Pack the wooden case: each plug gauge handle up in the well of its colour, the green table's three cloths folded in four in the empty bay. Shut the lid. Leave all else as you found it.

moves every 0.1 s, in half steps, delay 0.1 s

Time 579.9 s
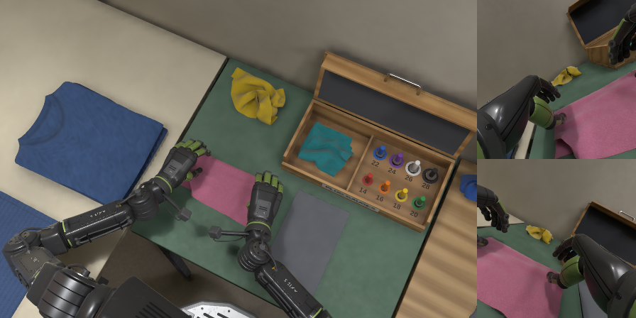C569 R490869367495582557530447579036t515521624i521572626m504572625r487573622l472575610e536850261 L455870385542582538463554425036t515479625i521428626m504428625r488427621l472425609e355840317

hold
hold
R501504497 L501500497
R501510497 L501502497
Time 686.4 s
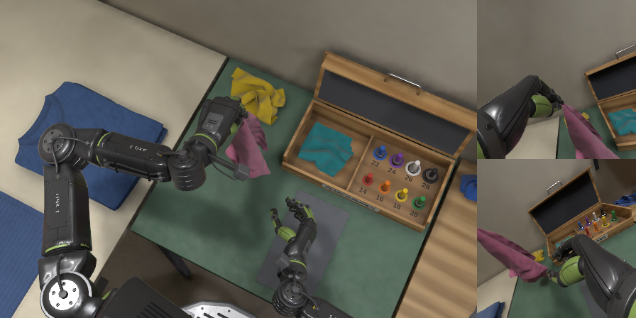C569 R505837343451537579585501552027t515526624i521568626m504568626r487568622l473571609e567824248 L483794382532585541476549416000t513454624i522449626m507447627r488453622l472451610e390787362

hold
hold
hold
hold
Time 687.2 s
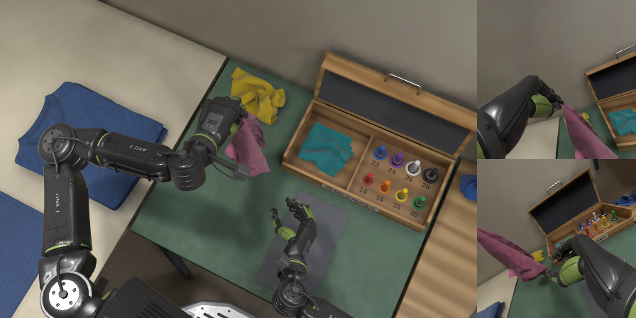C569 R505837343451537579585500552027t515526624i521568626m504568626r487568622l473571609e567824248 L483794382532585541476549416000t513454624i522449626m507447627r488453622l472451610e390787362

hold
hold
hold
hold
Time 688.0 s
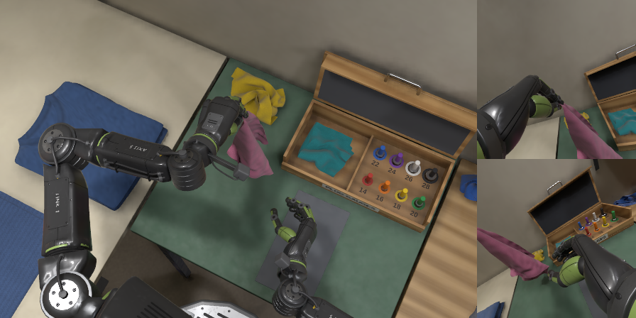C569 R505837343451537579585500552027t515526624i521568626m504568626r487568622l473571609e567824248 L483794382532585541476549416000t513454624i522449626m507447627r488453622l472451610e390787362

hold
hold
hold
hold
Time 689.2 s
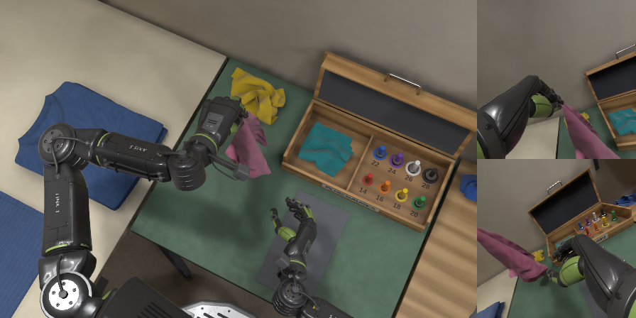C569 R505837343451537579585500552027t515526624i521568626m504568626r487568622l473571609e567824248 L483794382532585541476549416000t513454624i522449626m507447627r488453622l472451610e390787362

hold
hold
hold
hold
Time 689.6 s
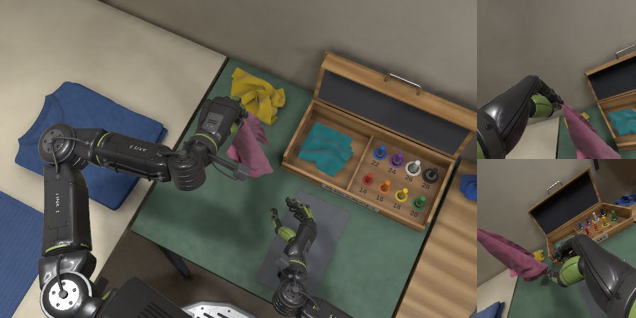C569 R505837343451537579585500552027t515526624i521568626m504568626r487568622l473571609e567824248 L483794382532585541476549416000t513454624i522449626m507447627r488453622l472451610e390787362

hold
hold
hold
hold
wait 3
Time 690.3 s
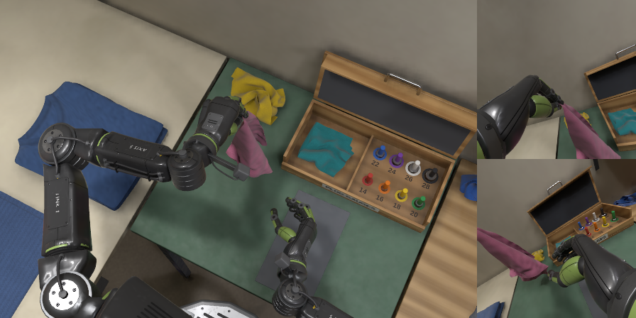C569 R505837343451537579585500552027t515526624i521568626m504568626r487568622l473571609e567824248 L483794382532585541476549416000t513454624i522449626m507447627r488453622l472451610e390787362

hold
hold
hold
hold
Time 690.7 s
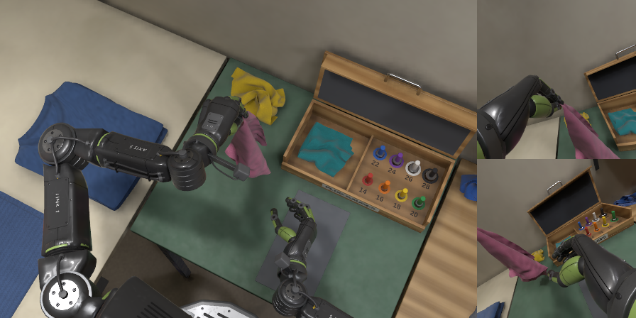C569 R505837343451537579585500552027t515526624i521568626m504568626r487568622l473571609e567824248 L483794382532585541476549416000t513454624i522449626m507447627r488453622l472451610e390787362

hold
R498500501t500501500i500498500m500499500r500496500l500496500 L496496498500504500500
R497500502t501508498i500494498m500497499 L493496497501508502500
R495500506503498501500t500503500i500497500m500496500r500497500 L488494496501512502500e472496495
R494502509504498502500t501507498i500495499m500498499e492514498 L485492496501516502500e466494492
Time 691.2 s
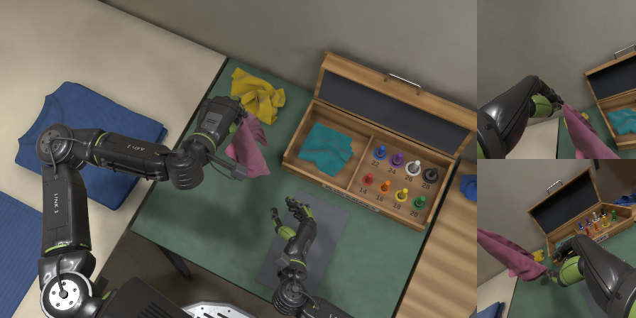C569 R505837344451537579585501552024t515528624i521566625m504567625r487566622l473568610e567824248 L483794382533585540474549417000t513454624i522449626m507447627r488453622l472451610e388787362

R493504512504498502500t500499501i500501501m500499500e488520496 L483492492502518503500e459496489
R492504513504498502500t500506499i500497499m500498499e487518499 L480492492502522503500
R493504515504498502500t499496501i500501500m500501500e488516501 L481490494502522503500
R493504515504496502500t500497501i500501500m500500501e488518501 L481492494501522504500
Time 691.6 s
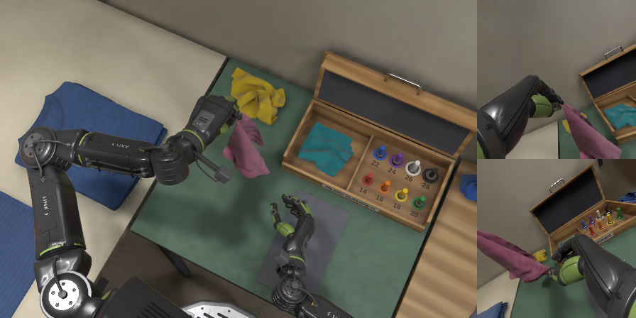C569 R504838347449534579584500554017t515532624i521563625m504565625r488565622l473567610e565827248 L480793381536586536461549422000t513454624i522450626m507447627r488453622l472452610e379786360

R495504513504496502500m500500501e487518499 L481492494501524504500
R495504513504498502500e487518499 L481490494499524503500
R493502515504498502500e487518502 L481490494501522502500
R492506513504498502500e487518502 L481492494502522503500
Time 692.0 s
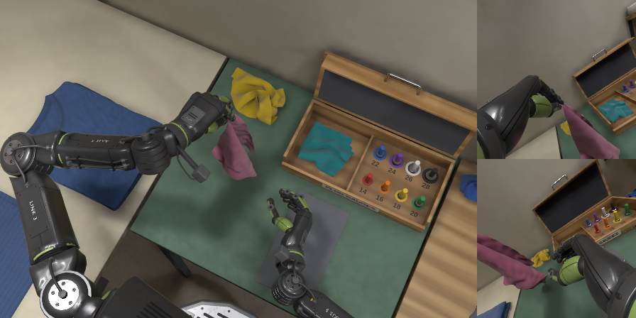C569 R502839350447531579583500556020t515529624i521564625m504564625r488565622l473567610e562831248 L476791380539587530447548430000t513454624i522450626m507447627r488453622l472452610e370785357

R495504511504498502500e487518499 L484494494501520504500
R497502509504498502500e487516499 L487492495499518503500
R497500507503498501500e491510501 L491494494501514502500
R498502504 L494494495501508502500
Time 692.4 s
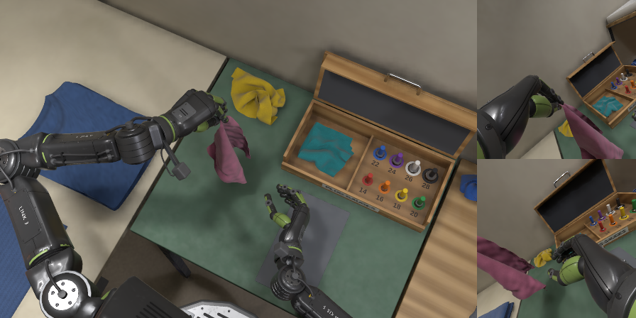C569 R501840353445528579582500557020t515529624i521564625m504564625r488565622l473567610e560835248 L472790379541588525436547439000t513454624i522450626m507447627r488453622l472452610e363785353

R498500501 L498496497500504500500
R499498498501500502500 L499498498500502500500
hold
hold
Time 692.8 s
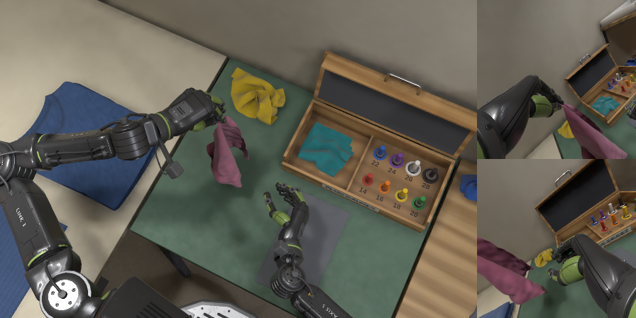C569 R501841354445528578582500558020t515529624i521564625m504564625r488565622l473567610e559836248 L471790379542588523434547442000t513454624i522450626m507447627r488453622l472452610e362785352

hold
hold
hold
hold
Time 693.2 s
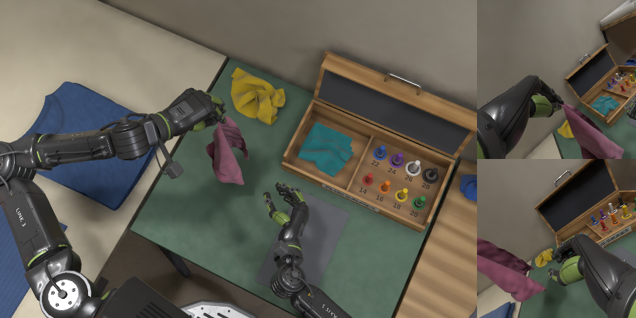C569 R501841354445528579582500558020t515529624i521564625m504564625r488565622l473567610e559836248 L471790379542588523433547442000t513454624i522450626m507447627r488453622l472452610e362785352

hold
hold
hold
hold
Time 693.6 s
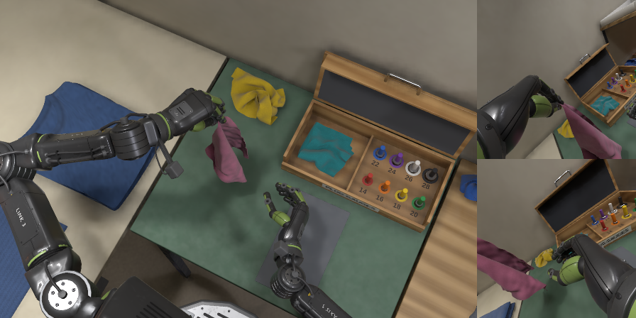C569 R501841354445528579582500558020t515529624i521564625m504564625r488565622l473567610e559836248 L471790379542588523434547442000t513454624i522450626m507447627r488453622l472452610e362785352

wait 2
R498498501500498500500
R496498508
R490496514500498500500
R488498518501496502500
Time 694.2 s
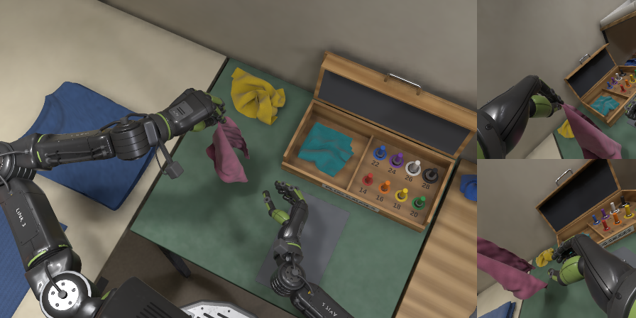C569 R500840356444528578581500559020t515529624i521564625m504564625r488565622l473567610e559836249 L471790379542588523433547442000t513454624i522450626m507447627r488453622l472452610e362785352

R486498522501496502500
R484496526503496501500
R485496527503494501500
R485496527e493496529
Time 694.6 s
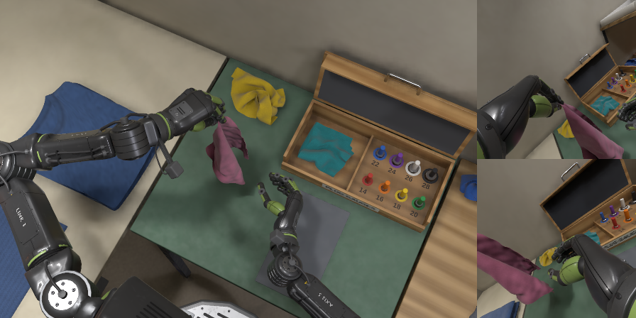C569 R496840361441526576579500561020t515529624i521564625m504564625r488565622l473567610e556837254 L471790379542588523434547442000t513454624i522450626m507447627r488453622l472452610e362785352

R484496526501496502500
R484498526501494502500
R484498526
R484498526500496500500
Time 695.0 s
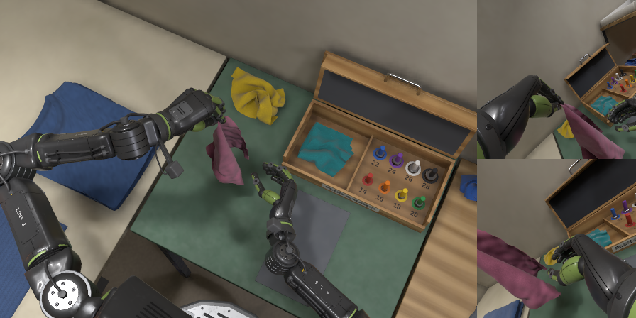C569 R493840368438525574577500564020t515529624i521564625m504564625r488565622l473567610e554837260 L471790379542588523434547442000t513454624i522450626m507447627r488453622l472452610e362784352

R481498525
R483502524502498499500
R480504524503498501500
R479504522501498502500
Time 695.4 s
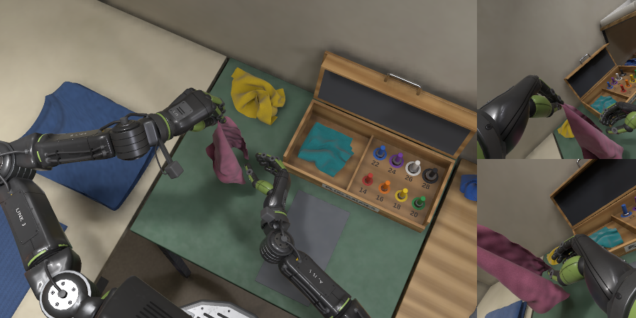C569 R489841374436525573575499566020t515529624i521564625m504564625r488565622l473567610e550837265 L471790379542588523434547442000t513454624i522450626m507447627r488453622l472452610e362784352

R481504518e475512517
R486502515e475514513
R490502510
R493502507
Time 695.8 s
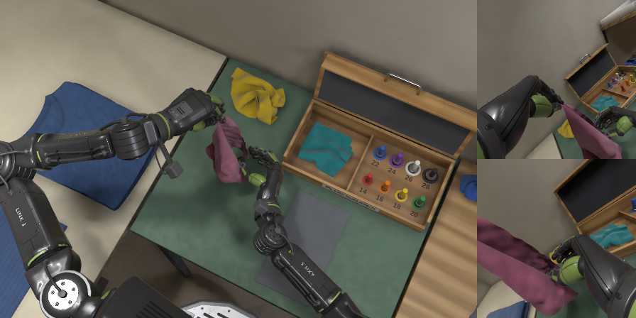C569 R484842378435524572575500567020t515529624i521564625m504564625r488565622l473567610e545840269 L471790379542588523434547442000t513454624i522450626m507447627r488453622l472452610e362785352

hold
R499498498
hold
hold
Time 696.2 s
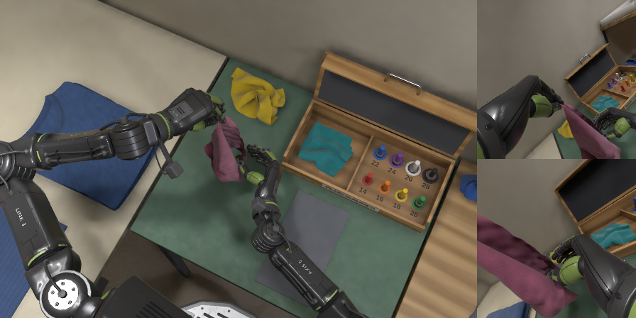C569 R484842379435524572575500566020t515529624i521564625m504564625r488565622l473567610e544841270 L471790379542588523434547442000t513454624i522450626m507447627r488453622l472452610e362785352

hold
hold
hold
hold
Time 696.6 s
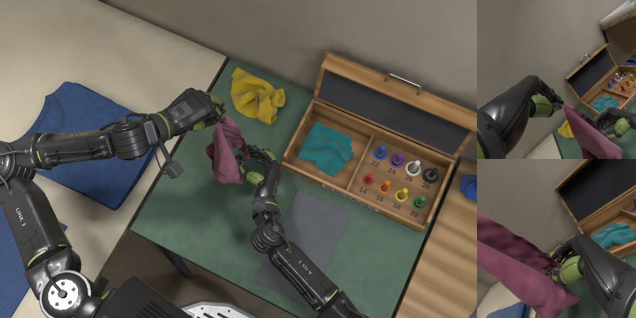C569 R484842379435524572575500566020t515529624i521564625m504564625r488565622l473567610e544841270 L471790379542588523434547442000t513454624i522450626m507447627r488453622l472452610e362785352

hold
hold
hold
hold
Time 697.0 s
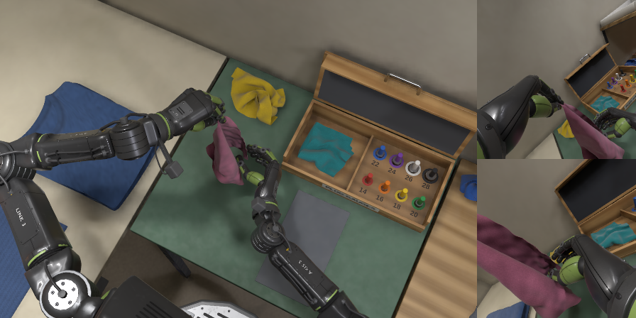C569 R484842379435524572575500567020t515529624i521564625m504564625r488565622l473567610e543841270 L471790379542588523434547442000t513454624i522450626m507447627r488453622l472452610e362785352

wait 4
Rt500504500i500497500m500496500r500496500l500496500
Rt500506500i500496500m500495500r500495500l500495500
Ri500496500m500495500r500495500l500495500
Rt500505500i500495500m500494500r500495500l500494500
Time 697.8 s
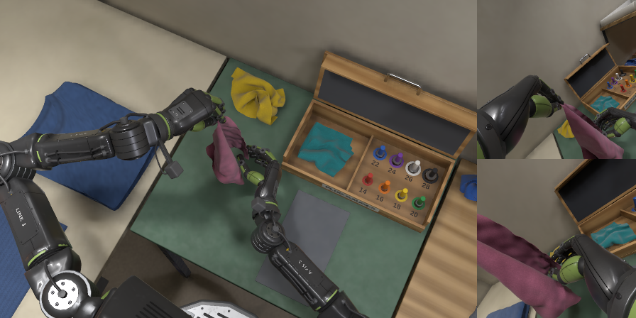C569 R484842379435524572575500566013t515533625i521561625m504560626r487561622l473563610e544841270 L471790379542588523434547442000t513454624i522450626m507447627r488453622l472452610e362785352

Rt500505500i500496500m500495500r500495500l500494500
Rt500505500i500495500m500494500r500495500l500494500
Rt500505500i500495500m500494500r500495500l500494500
Rt499505500i500495500m500494500r500495500l500494500
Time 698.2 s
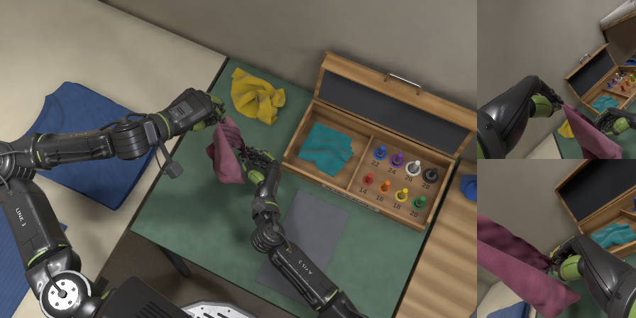C569 R484842379435524572575500566001t516539625i521556625m504554626r487555622l472556610e544841270 L471790379542588523434547442000t513454624i522450626m507447627r488453622l472452610e362785352

Rt499506500i500495500m500494500r500494500l500494500
Rt500506499i500494499r500494500
Rt500507499i500493498m500496499
Rt501515495i499491497m500494497
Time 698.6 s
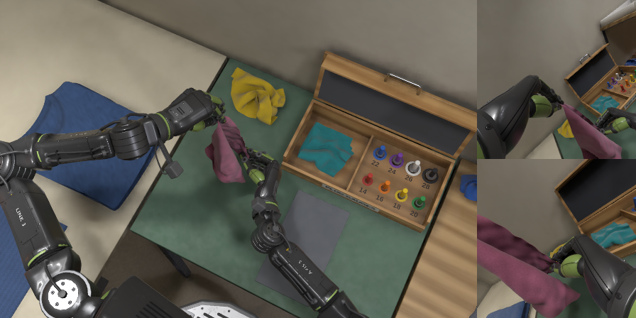C569 R484842379435524572575500566000t515540626i521553626m504550627r487548622l472550610e544841270 L471790379542588523434547442000t513454624i522450626m507447627r488453622l472452610e362785352

Rt502528488i498484494m501491495
Rt504540478i498478489m501488492
Ri499477489
Rt505538479m500488493
